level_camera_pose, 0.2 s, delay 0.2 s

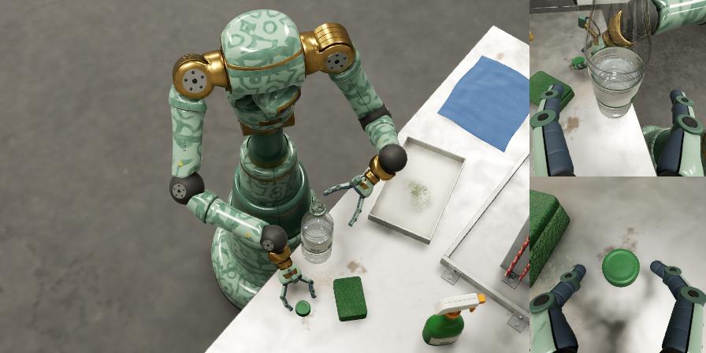R 12 1786 644, 37 64 -67, -87 0 -49, 53, tips 0 -32 96, 0 32 97. L 106 1647 826, -73 46 -50, -56 0 83, 83, tips 0 50 96, 0 -49 97. Camera 2766, -4 87 49, 100 4 0
R503947411537564433413500451053t500500500i500500500 L526912457427546450444500583083t500500500i500500500

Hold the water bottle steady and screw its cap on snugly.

R504950410537564433413500451054 L516920450427546450444500583083
